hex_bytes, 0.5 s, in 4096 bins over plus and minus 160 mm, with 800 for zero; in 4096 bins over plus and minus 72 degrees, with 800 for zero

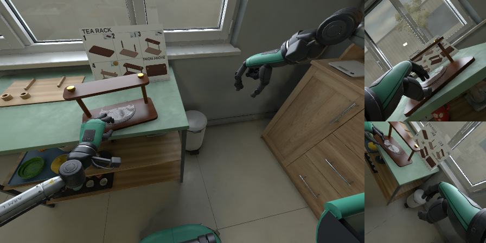R 213 266 379, 0 100 1, -64 -1 76, 35, tips 14 22 125, 24 71 126, 6 71 126, -10 40 66, -21 39 59. L -276 443 361, -3 69 72, 3 72 -69, 24, tips 15 -27 124, 23 -66 126, 7 -66 125, -10 -41 65, -21 -40 59. Base. Head -11 41. Camera 495, 2 75 67, 100 -2 0

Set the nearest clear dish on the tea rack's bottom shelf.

800800800800800800A2A800800800800800800800800800800800800800800800806875417800800800BF280080080080080080080080080080080080080380F812800800800800800
